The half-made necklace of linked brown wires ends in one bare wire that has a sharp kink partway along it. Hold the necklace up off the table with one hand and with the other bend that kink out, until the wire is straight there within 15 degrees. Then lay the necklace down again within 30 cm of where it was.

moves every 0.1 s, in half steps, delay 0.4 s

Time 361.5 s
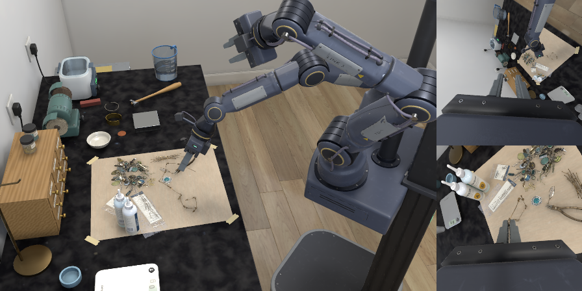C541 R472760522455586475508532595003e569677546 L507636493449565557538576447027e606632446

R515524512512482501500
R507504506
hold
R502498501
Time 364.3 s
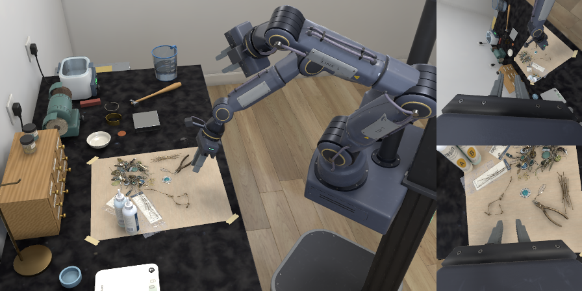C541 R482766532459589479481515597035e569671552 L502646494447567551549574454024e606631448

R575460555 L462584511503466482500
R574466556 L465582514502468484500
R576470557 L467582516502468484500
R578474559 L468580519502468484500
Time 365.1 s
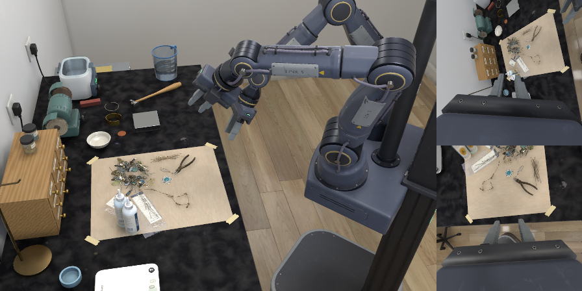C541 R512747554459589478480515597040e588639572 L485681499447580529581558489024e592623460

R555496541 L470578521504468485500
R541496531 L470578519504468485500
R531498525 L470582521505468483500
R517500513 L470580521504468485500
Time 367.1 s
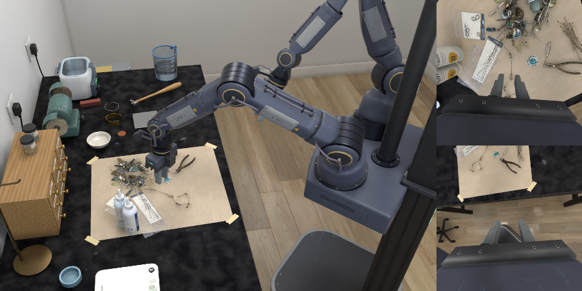C541 R536744573460589479481515597040e606629591 L454773521494600499549504587024e514661498

hold
hold
hold
hold
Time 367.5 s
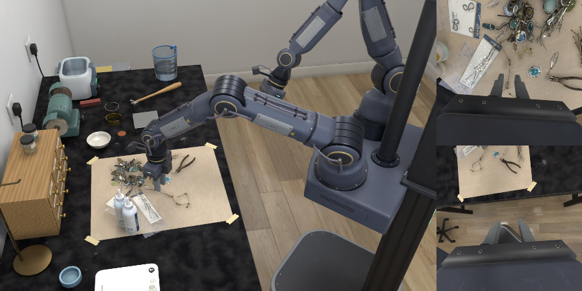C541 R536744573460589479481515597040e606628591 L452782523500600500539500592024e509672500

hold
L502496501
hold
L501496502
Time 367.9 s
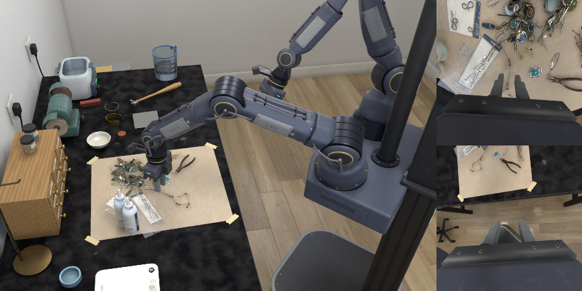C541 R536744573460589479481515597040e606628591 L452782523500600500539500592024e509673500

hold
hold
hold
L502500499
L502504499
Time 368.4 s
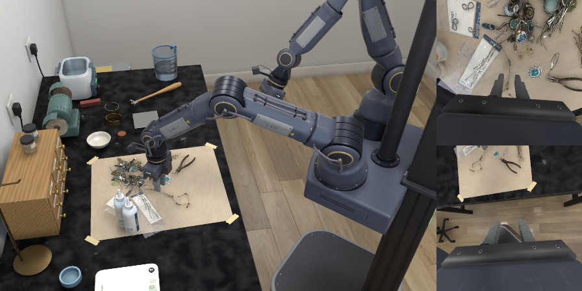C541 R536744573460589479481515597040e606629591 L452782523500600500539500592024e509673501

L503508497
L502510499
L502510499
L502510501
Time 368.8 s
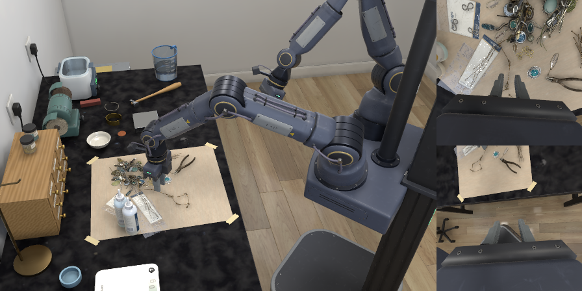C541 R536744573460589479481515597040e606629591 L452782523500600500539500592024e509673501

L502508501
L502508501
L502506499
L504504499
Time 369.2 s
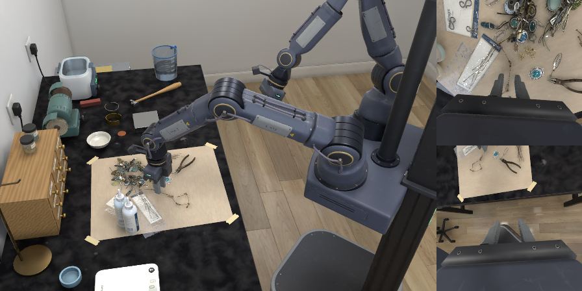C541 R536744573460589479481515597040e606629591 L452785522500600500539500592024e508675501

L504504501
L502506501
L502506501
L502504501
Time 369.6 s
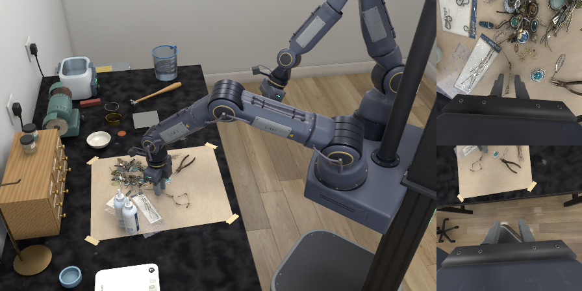C541 R536744573460589479481515597040e606629591 L452786522500600500539500592024e507676501

L502504501
L502498501
hold
hold
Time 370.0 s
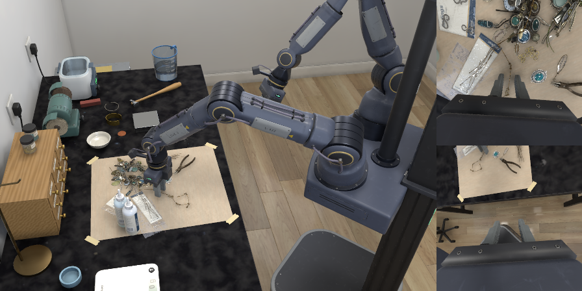C541 R536744573460589479481515597040e606628591 L452788522500600500539500592024e507677501

hold
hold
hold
L502500501
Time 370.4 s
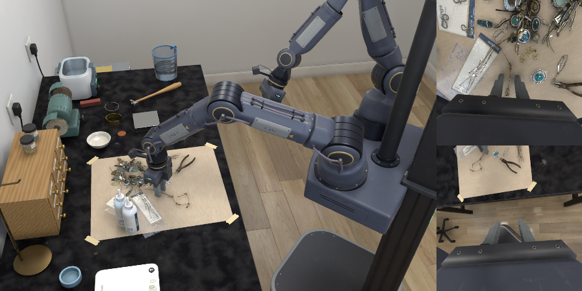C541 R536744573460589479481515597040e606629591 L452788522500600500539500592024e507677501

L502502501500500500477
hold
hold
hold
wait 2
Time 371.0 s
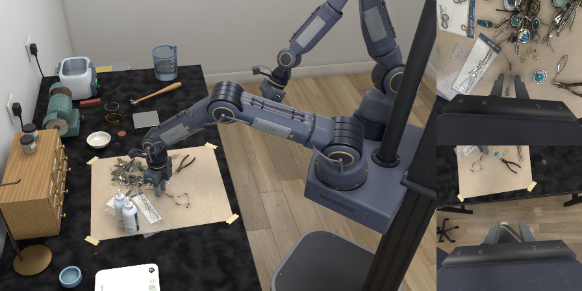C541 R536744573460589479481515597040e606629591 L452788522500600500539500592024e507677501

hold
hold
hold
L504498499
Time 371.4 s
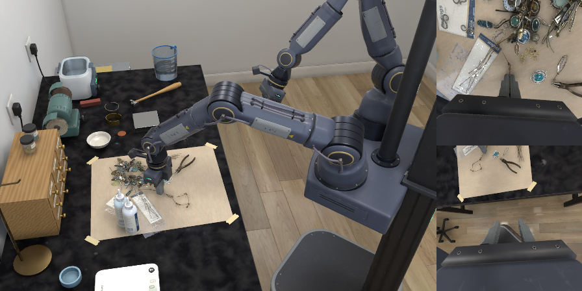C541 R536744573460589479481515597040e606629591 L452788522500600500539500592000e507677501

L504492499
L502484499
L502476501
L502470501
L502464501
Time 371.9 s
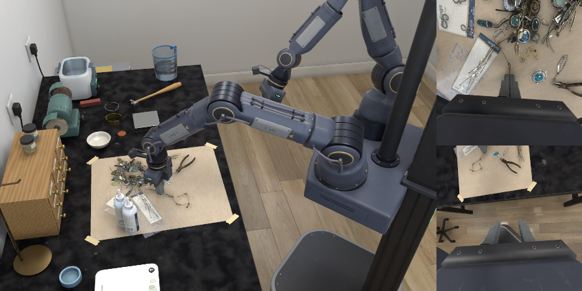C541 R536744573460589479481515597040e606629591 L452788522500600500539500592000e507677501

L502462501
L504464501
L502468501
L502476501
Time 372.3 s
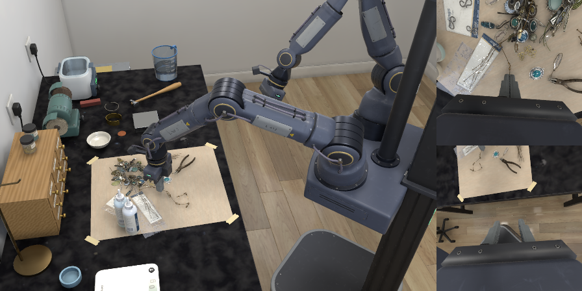C541 R536744573460589479481515597040e606629591 L452783522500600500539500592000e508674501

hold
hold
hold
hold
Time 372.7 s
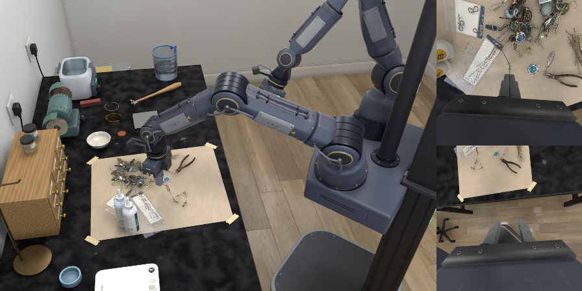C541 R536744573460589479481515597040e606629591 L452776522500600500539500592000e510669500

hold
hold
hold
hold
